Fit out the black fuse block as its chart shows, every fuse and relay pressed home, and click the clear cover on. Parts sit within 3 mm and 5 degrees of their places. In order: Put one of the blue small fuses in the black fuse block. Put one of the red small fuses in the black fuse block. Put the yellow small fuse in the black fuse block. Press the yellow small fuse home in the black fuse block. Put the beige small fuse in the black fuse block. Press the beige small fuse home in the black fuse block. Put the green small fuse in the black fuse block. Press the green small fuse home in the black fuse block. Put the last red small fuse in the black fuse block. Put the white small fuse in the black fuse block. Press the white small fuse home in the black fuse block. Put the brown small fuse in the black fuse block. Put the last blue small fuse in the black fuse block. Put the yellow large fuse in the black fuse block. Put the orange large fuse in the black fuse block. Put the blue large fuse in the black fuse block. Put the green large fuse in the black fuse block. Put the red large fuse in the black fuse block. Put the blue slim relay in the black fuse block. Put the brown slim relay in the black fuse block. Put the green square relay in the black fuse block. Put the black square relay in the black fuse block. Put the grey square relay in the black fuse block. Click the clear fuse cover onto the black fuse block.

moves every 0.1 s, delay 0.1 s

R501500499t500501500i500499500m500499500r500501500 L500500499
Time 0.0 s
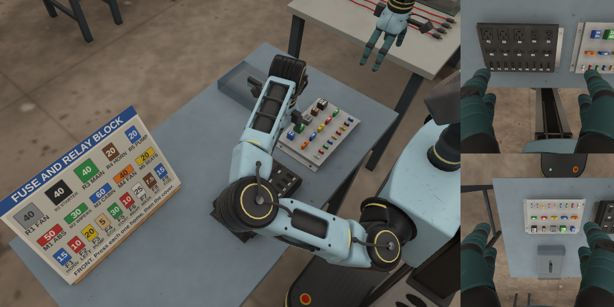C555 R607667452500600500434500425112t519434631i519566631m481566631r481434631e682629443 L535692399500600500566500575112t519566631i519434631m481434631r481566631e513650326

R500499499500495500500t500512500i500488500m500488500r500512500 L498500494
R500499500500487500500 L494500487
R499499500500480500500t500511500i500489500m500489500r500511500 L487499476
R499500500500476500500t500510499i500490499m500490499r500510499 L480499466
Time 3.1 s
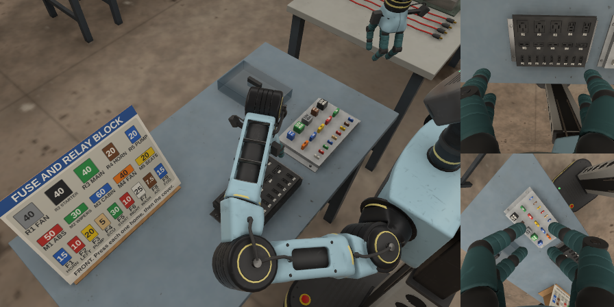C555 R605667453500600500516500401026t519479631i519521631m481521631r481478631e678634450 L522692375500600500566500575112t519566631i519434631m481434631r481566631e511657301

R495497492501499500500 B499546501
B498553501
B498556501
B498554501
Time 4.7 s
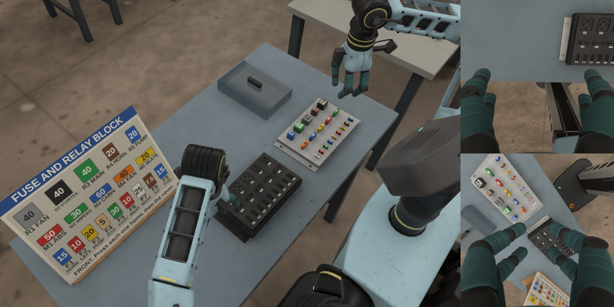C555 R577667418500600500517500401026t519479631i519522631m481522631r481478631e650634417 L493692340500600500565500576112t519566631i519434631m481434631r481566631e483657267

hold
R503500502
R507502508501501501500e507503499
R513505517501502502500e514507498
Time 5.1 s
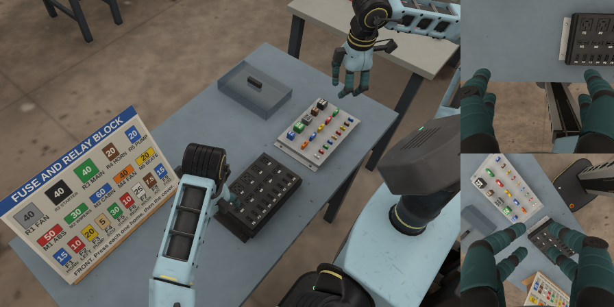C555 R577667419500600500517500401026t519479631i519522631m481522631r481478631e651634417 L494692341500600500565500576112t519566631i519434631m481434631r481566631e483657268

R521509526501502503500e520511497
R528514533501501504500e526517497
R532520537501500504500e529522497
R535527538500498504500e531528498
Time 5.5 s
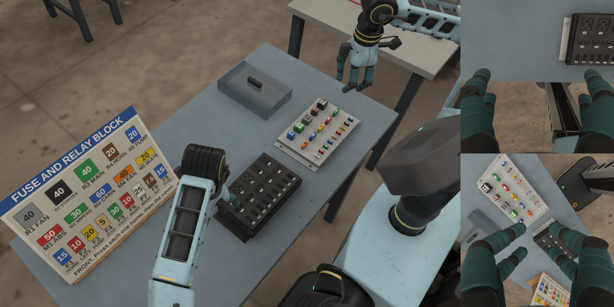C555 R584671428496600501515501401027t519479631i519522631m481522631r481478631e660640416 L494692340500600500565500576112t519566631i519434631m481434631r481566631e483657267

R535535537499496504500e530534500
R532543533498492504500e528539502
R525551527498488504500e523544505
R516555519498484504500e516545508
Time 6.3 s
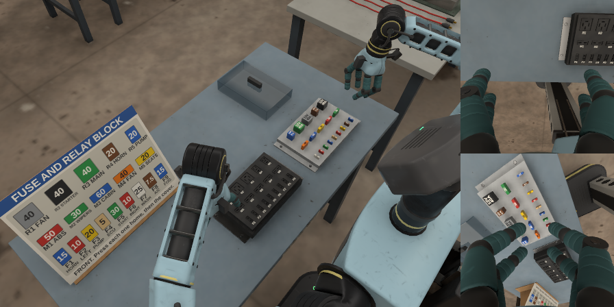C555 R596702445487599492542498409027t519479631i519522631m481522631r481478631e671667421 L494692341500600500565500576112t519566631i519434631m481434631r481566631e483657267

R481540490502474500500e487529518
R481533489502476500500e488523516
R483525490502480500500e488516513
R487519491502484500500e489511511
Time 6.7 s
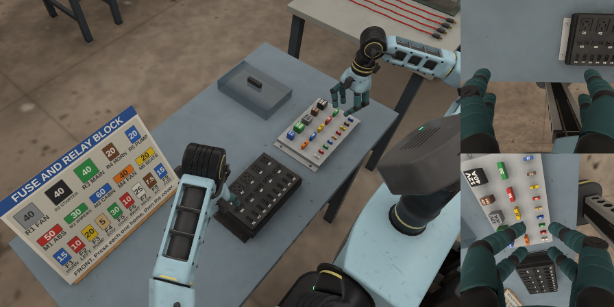C555 R591714443489599489564499423027t519479631i519522631m481522631r481478631e668674425 L494692341500600500565500576112t519566631i519434631m481434631r481566631e483657268

R491512493502489500500
hold
hold
hold
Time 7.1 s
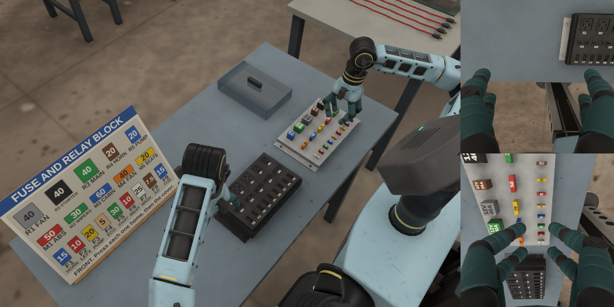C555 R587719441491599490575500433027t519479631i519522631m481522631r481478631e666677427 L494692341500600500565500576112t519566631i519434631m481434631r481566631e483657267

hold
R499499496499500501500
R497499491497500502500
R494499485496500504500
R492500481494500506500
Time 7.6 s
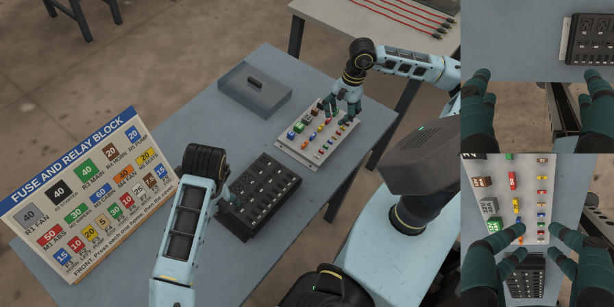C555 R586719439490599488575500434027t519479631i519522631m481522631r481478631e666676427 L494692341500600500565500576112t519566631i519434631m481434631r481566631e483657268

R492510482491500508500
R494523485488500510500
R498536491487500512500
R501544497487501513500
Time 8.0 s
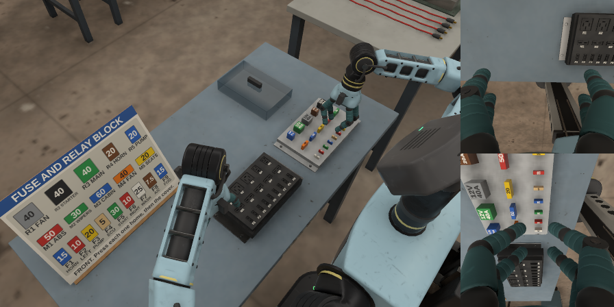C555 R584724434481596478575499434027t519479631i519522631m481522631r481478631e668675425 L494692341500600500565500576112t519566631i519434631m481434631r481566631e483657268

R502544500489501511500
R502540500493501507500
R502532500497500504500
R501524499
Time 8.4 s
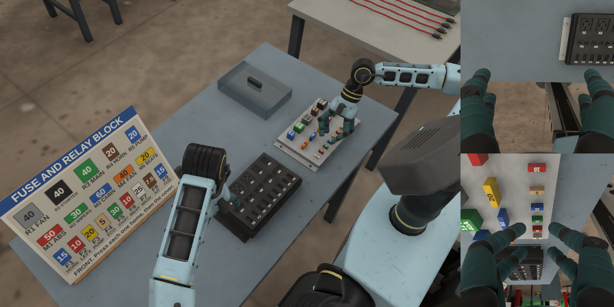C555 R584738433471589466575499434027t519479631i519522631m481522631r481478631e670675424 L494692341500600500565500576112t519566631i519434631m481434631r481566631e483657268

R501517499
R501512499
hold
hold
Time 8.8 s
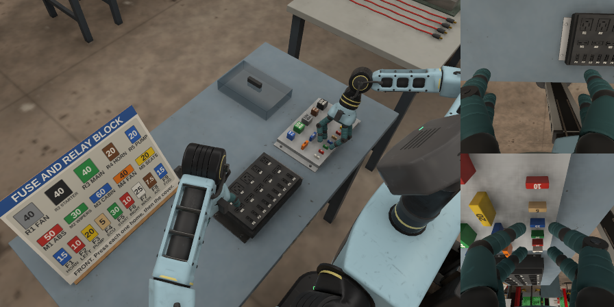C555 R584744433470589466575500434027t519479631i519522631m481522631r481478631e669675424 L494692341500600500565500576112t519566631i519434631m481434631r481566631e483657268

hold
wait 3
R500499499499500500500t500511500i500489500m500489500r500511500
Rt500503499i500494498m500494498r500506498
R500500498499500501500t500503500i500496500m500496500r500504500
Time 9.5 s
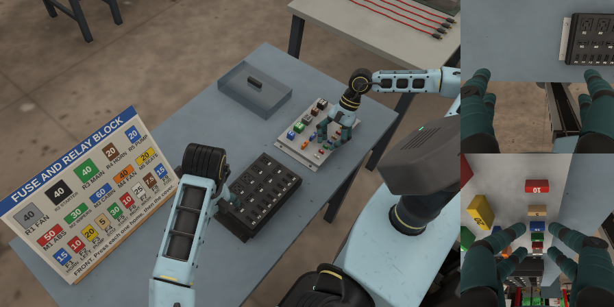C555 R584744433470589466575500434023t519480631i519520631m481520631r481480631e669675424 L494692341500600500565500576112t519566631i519434631m481434631r481566631e483657268

R500500498m500495500r500505500
Rt500499501i500501501m500497501r500503501
Rt500499500m500496500r500504500
Rt500505499i500493498m500495498r500505498
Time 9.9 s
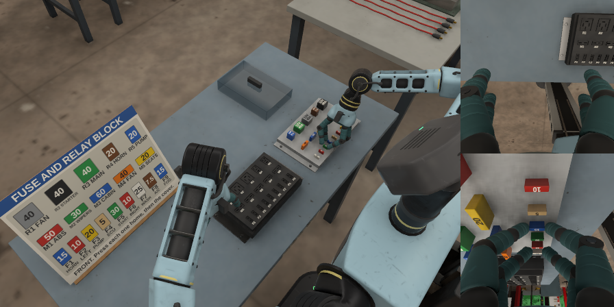C555 R584744433469588465575500434018t519483631i519517631m481513631r481487631e669675424 L494692341500600500565500576112t519566631i519434631m481434631r481566631e483657268

Rt500511496i500485494m500488494r500512494
R500499499t500509497i500487495m500491496r500509496
R500498499
R500493499i500488496
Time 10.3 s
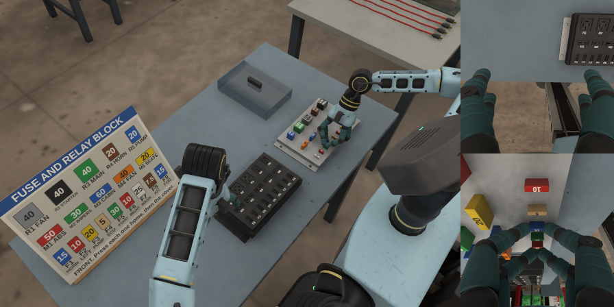C555 R584744433469588465575500434014t519485631i519515631m481506628r481494628e669675424 L494692341500600500565500576112t519566631i519434631m481434631r481566631e483657268

R500487498m500495498r500505498
R496480494t500508497i500487495
R490476488500500499500i500486495m500494498r500506498
R477475476m500494497r500506497
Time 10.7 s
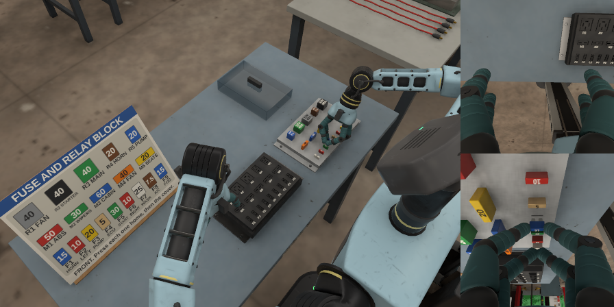C555 R583740432469589465575500434014t519485630i519515631m481506628r481494628e670675424 L494692341500600500565500576112t519566631i519434631m481434631r481566631e483657268

R465477464t500509497i500485494m500493497r500507497
R456482455
R452487450499500500500i500484494
R450492448499500500500t500510496i500483493m500491496r500509496e455524528
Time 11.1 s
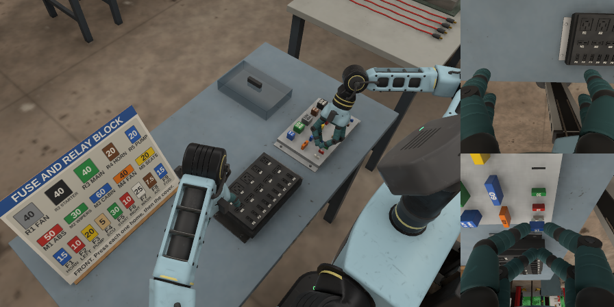C555 R574733423470589465575499434014t519485630i519515631m481506628r481494628e665678428 L494692341500600500565500576112t519566631i519434631m481434631r481566631e483657268

R450496447t500512496i500481492m500489495r500511495e447525526
R450498447499500500500t500513495i500479490m500487493r500513493e440523524
R450499446499500500500t500515494i500476489m500485492r500515492
R450499447i500476488m500484491r500516491
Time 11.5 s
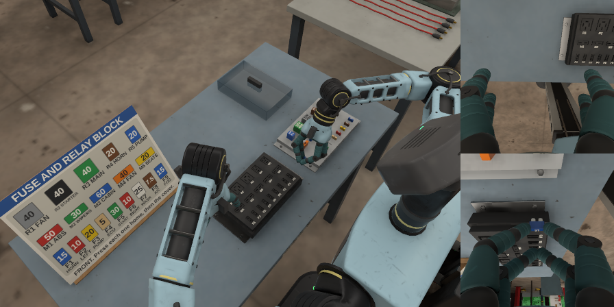C555 R555732403471589464575498434013t519485630i519515631m481506628r481494628e643689438 L494692341500600500565500576112t519566631i519434631m481434631r481566631e483657268

R450499447500500500500
R450499447
R449499446499501500500
R449499447499501500500
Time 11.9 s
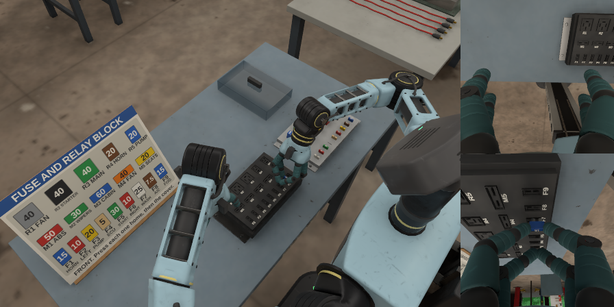C555 R540731388472589464575497434013t519485630i519515631m481505628r481495628e624694440 L494692341500600500565500576112t519566631i519434631m481434631r481566631e483657268

R451500448
R456500453
R462501459
R471500468
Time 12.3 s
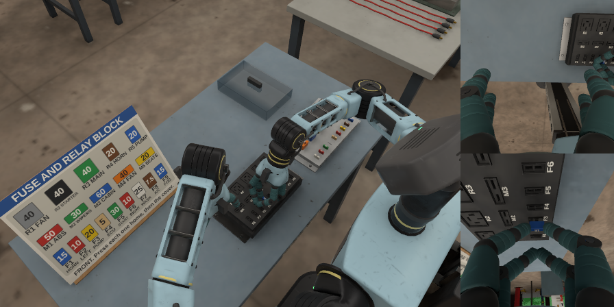C555 R522731369473589464575496434013t519485630i519515631m481505628r481495628e595697433 L493692340500600500565500576112t519566631i519434631m481434631r481566631e483657267

R479501477499500500500
R486503486
R492505492
R497504496500500501500
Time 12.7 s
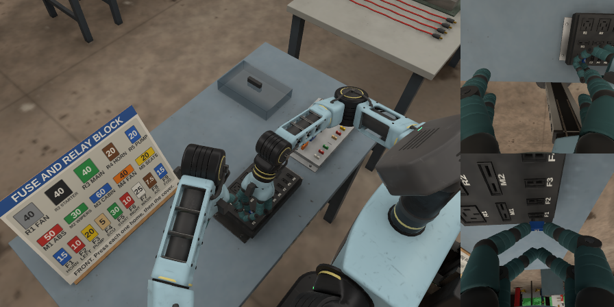C555 R515732362473589463575495434013t519485630i519515631m481505628r481495628e589697429 L493692340500600500565500576112t519566631i519434631m481434631r481566631e483657267

hold
hold
hold
hold
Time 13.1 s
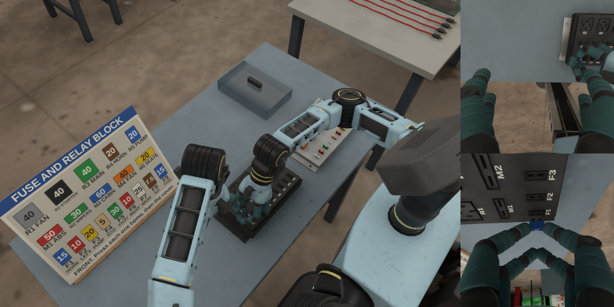C555 R514733360473589463575495434013t519485630i519515631m481505628r481495628e588698428 L493692340500600500565500576112t519566631i519434631m481434631r481566631e483657267

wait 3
R502500501
hold
hold
R501499500
hold
hold
R501502500t500522489i500467480m500476484r500524484e500497501
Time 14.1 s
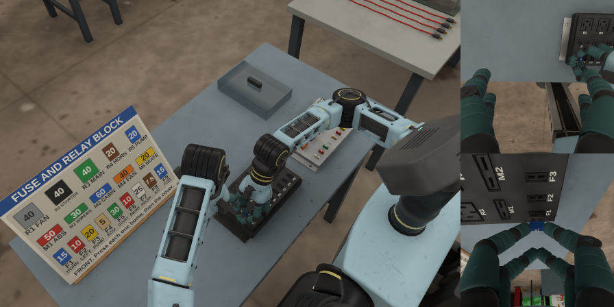C555 R514733361473589463575496434013t519485630i519515631m481505628r481495628e588698428 L493692340500600500565500576112t519566631i519434631m481434631r481566631e483657267

R501505500t500524488i500464477m500473481r500527481
R501506500t500524487i500463476m500472480r500528480
R501506499
R502506499
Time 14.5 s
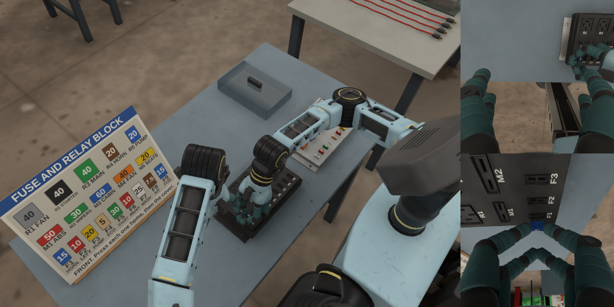C555 R514735361473589463575496434012t519486630i519514631m481505628r481495628e588698428 L493692340500600500565500576112t519566631i519434631m481434631r481566631e483657267

R502505500
R502504500
R501504500
R501505500
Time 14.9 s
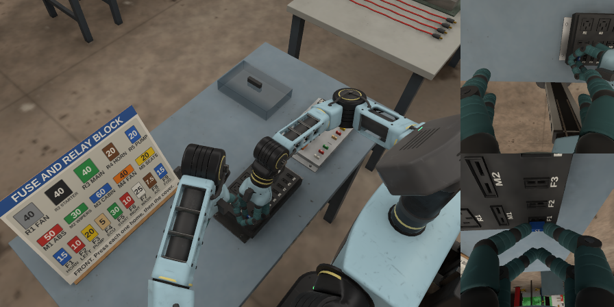C555 R514736361473589463575496434012t518486630i519515631m481505628r481495628e588698428 L494692340500600500565500576112t519566631i519434631m481434631r481566631e483657267

R501506500
R501507500
R501507500
R501507500
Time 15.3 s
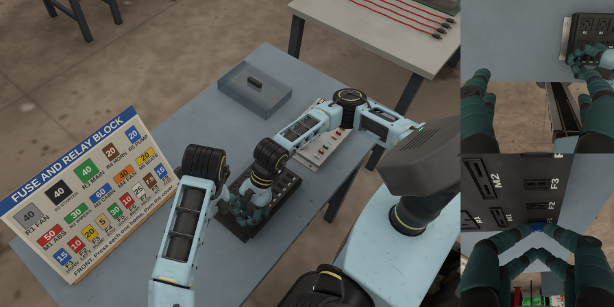C555 R514737361473589463575496434012t518486629i519515631m481505628r481495628e588698428 L494692340500600500565500576112t519566631i519434631m481434631r481566631e483657267

R501507500
hold
hold
R501503500t500517492i500470483m500478486r500522486
R501500500t500506498i500489496m500492496r500508496
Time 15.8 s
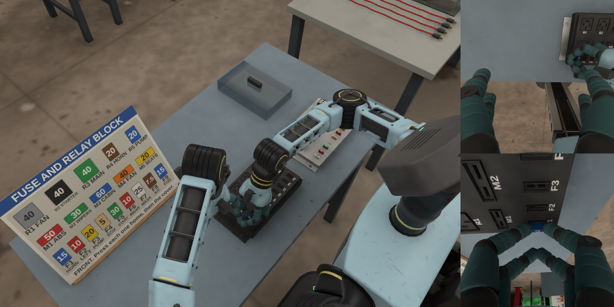C555 R515737361473589463575496434012t518486629i519515631m481505628r481495628e588699428 L494692340500600500565500576112t519566631i519434631m481434631r481566631e483657267

R501499500t500499500i500501500m500501500r500499500
R500497500t500497500i500503500m500503500r500497500
R501493500t500495500i500505500m500505500r500495500
R502487500t500493500i500505499m500511501r500489501
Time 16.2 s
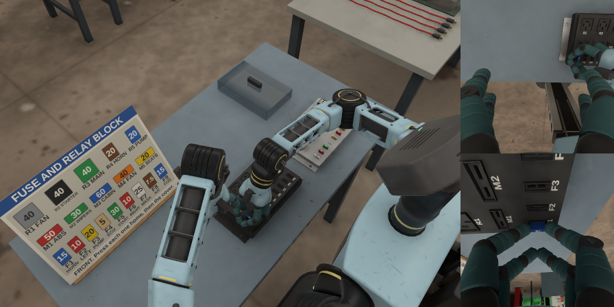C555 R514737361473589463575495434016t518484630i519517631m481507629r481493629e588699428 L493692340500600500565500576112t519566631i519434631m481434631r481566631e483657267

R504479502t500495501i500504500m500511502r500489502
R509475507t500498501i500502500m500510502r500490502
R521476520
R535480534501500501500m500504501r500496501
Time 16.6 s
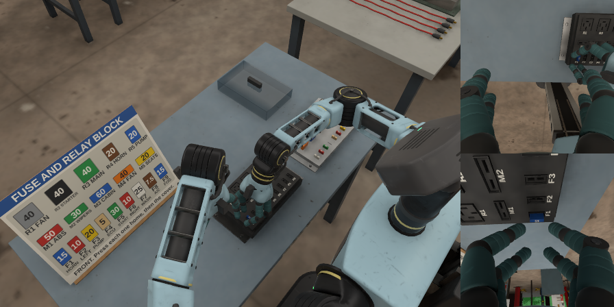C555 R515731361473589463575496434027t518478630i519522631m481517630r481483630e589696429 L493692340500600500565500576112t519566631i519434631m481434631r481566631e483657267

R545488544
R551494548
R552498550501500500500
R552500550
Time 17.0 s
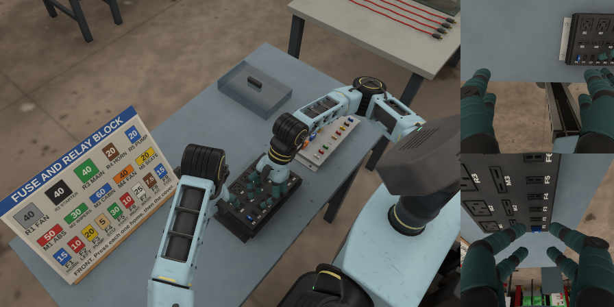C555 R527726374471589464575497433027t518479631i519522631m481521631r481479631e604694437 L494692340500600500565500576112t519566631i519434631m481434631r481566631e483657267

R552501550501499500500
R553501550
R553500551501500500500
R553500551501500500500
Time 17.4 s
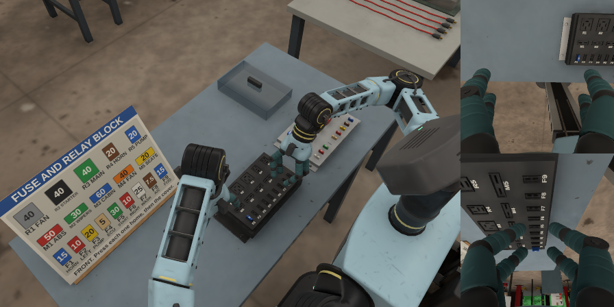C555 R546726394470589465575499434027t518479631i519522631m481521631r481479631e636690439 L494692340500600500565500576112t519566631i519434631m481434631r481566631e483657267

R553500550
R552502550
R550510548
R547518546501500500500
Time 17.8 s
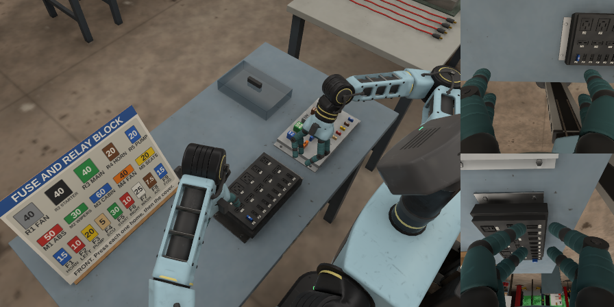C555 R561726409470589465575499433027t518479631i519522631m481521631r481479631e654684434 L494692341500600500565500576112t519566631i519434631m481434631r481566631e483657267

R537528536
R526534524
R515534513
R507529506501500499500
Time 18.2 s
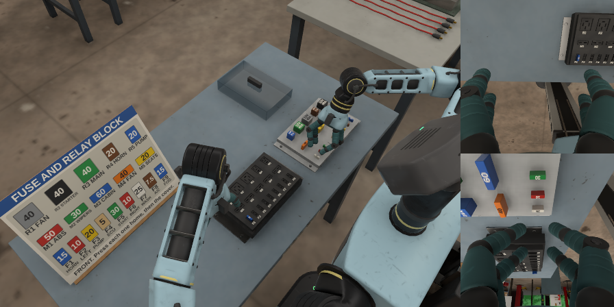C555 R574736422469589465575500433027t518479631i519522631m481521631r481479631e666678427 L494692341500600500565500576112t519566631i519434631m481434631r481566631e483657267

R503522501
R501515499
R501509499
hold
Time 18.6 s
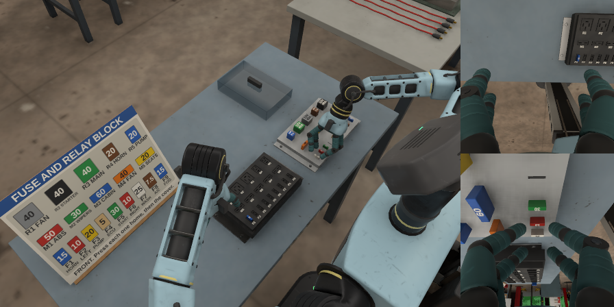C555 R575743423470589466575500434027t518479631i519522631m481521631r481479631e665679427 L494692341500600500565500576112t519566631i519434631m481434631r481566631e483657268

hold
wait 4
R500499498
hold
hold
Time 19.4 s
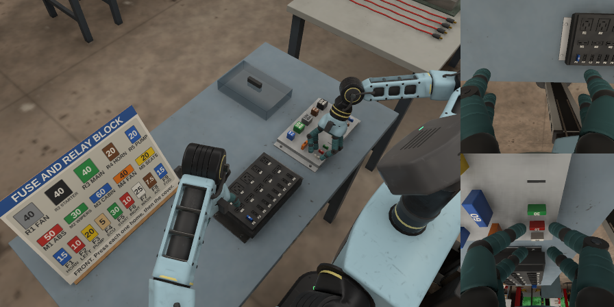C555 R575744423470589466575500434027t518479631i519522631m481521631r481479631e665679427 L494692341500600500565500576112t519566631i519434631m481434631r481566631e483657268

hold
Rt501505500i500494500m500494500r500506500
R500499499499500501500t501503501i500497500m500498500r500502500
Rt500506498i500490497m500490497r500510497
Rt500504500i500495500m500495500r500505500
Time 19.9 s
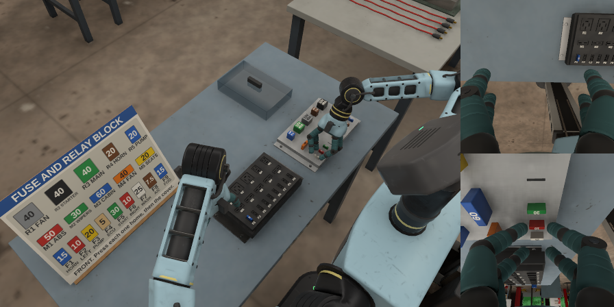C555 R575744423470589465575500434020t519482631i519518631m481518631r481482631e665679427 L494692341500600500565500576112t519566631i519434631m481434631r481566631e483657268

Rt500504500
Rt500498501i500502501m500498501r500502501
Rm500497501r500503501
Rt500506497i500490496m500493497r500507497
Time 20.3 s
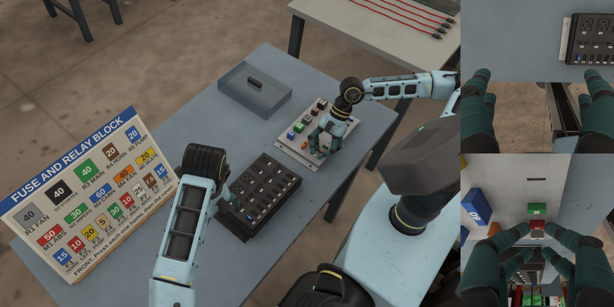C555 R575744423469588465575500434016t519484631i519517631m481513631r481487631e665679427 L494692341500600500565500576112t519566631i519434631m481434631r481566631e483657268

Rt500514495i500480492m500484493r500516493
R500499499t500517493i500475488m500479488r500521488
R500494499m500484491r500516491
R500488498i500476489
